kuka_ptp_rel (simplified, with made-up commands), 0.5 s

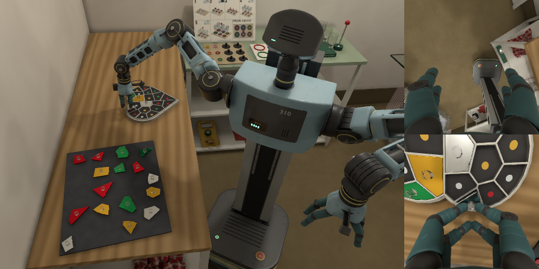R joints 61 135 -112 82 -56 50 69, -2 -704 50, 5 -5 -100, 74 67 0, 9, tips 19 -13 130, 19 12 129, -19 6 128, -19 -6 128. L joints -23 130 37 114 -53 83 -48, 405 245 285, 0 0 -100, 0 -100 0, 112, tips 19 66 131, 19 -66 131, -19 -66 131, -19 66 131. Torso joints 673. Base. Camera 919 79 995, -66 -27 -70, -41 91 4

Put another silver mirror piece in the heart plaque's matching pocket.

R: PTP_REL {A1 0.91, A2 -1.36, A3 -1.96, A4 -0.81, A5 0.20, A6 -1.41, A7 0.33}
R: GRIP(0.0)
